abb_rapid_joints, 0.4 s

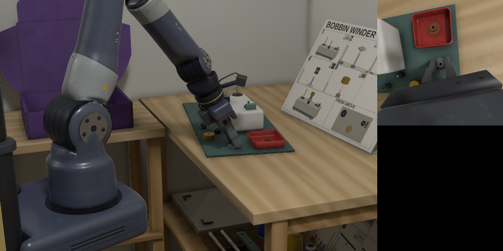R joints -1 25 115 -34 18 -126, 475 -35 826, 42 -17 -89, -39 -92 0, 24. Torso joints 400. Base. Camera -562 -1095 1337, 61 73 -30, 76 -65 -2
MoveAbsJ [-0.6,24.5,114.8,-34.0,18.3,-126.3], vmax, fine, tool0;
g_MoveTo 23.7;
Set_torso [399.9];
Set_base [0.0,0.0,0.0];

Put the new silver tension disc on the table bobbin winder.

MoveAbsJ [-0.3,24.3,114.6,-32.0,18.4,-128.3], vmax, fine, tool0;
g_MoveTo 0.0;
Set_base [-0.1,0.1,0.0];
